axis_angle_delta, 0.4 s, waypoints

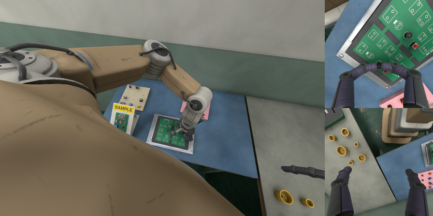R 315 -291 277, 0 0 -100, 0 100 0, 126, tips 0 -74 146, 0 74 147. L 302 89 26, 0 0 -100, 31 95 0, 6, tips 0 12 129, 0 -11 130. Base. Head 40 59. Camera 69 42 652, 39 33 -86, 64 -77 0

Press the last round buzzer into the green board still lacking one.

right position: 0.0 0.0 0.0; rotation: -0.55 -0.84 0.01 0.1; thumb: 0.0 0.0 0.0; index: 0.0 0.0 0.0
left position: 0.1 -0.2 -0.5; gripper: 0.0; thumb: 0.0 -1.5 -1.1; index: 0.0 2.4 -1.8
head: -0.1 -0.1
